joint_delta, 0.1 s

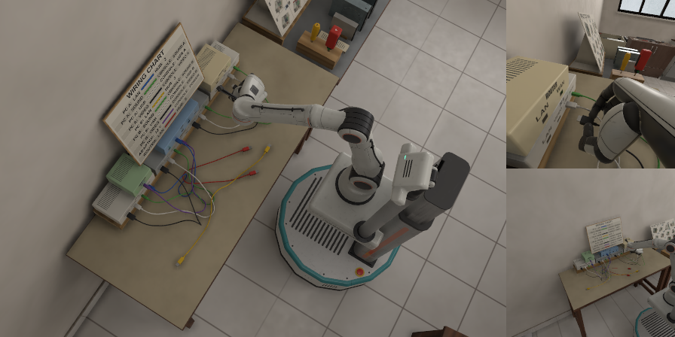R joints -12 15 105 -75 74 124, 671 -52 59, 45 -9 -89, -11 -99 5, 5, tips 27 48 154, 26 83 156, 9 65 89, -14 61 79, -31 59 72. Torso joints 375. Base. Camera 186 834 1973, 13 -31 -94, -85 -52 6

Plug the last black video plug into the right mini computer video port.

R500498502500497501495t499506498i501493497m500500500r499500500l501500500 B500500500
